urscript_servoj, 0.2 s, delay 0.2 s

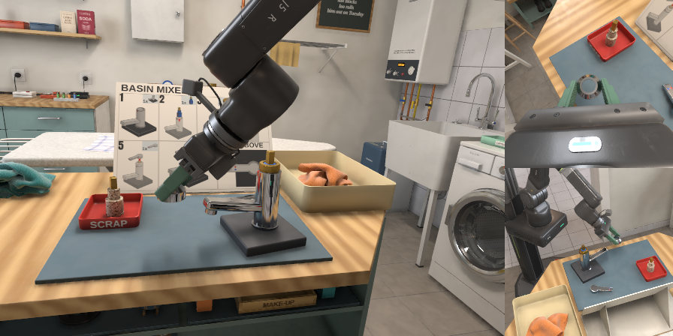R joints 7 33 95 52 23 109, 605 -41 128, 62 23 -75, 35 -94 0, 45. Torso joints 469. Camera 199 318 330, 54 -79 -29, -81 -58 6
servoj([0.1271, 0.5739, 1.6555, 0.9151, 0.3979, 1.8956])
rq_move(150)
set_torso([0.469])

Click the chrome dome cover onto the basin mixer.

servoj([0.2394, 0.4165, 1.7223, 0.7016, 0.4217, 2.1744])
rq_move(173)
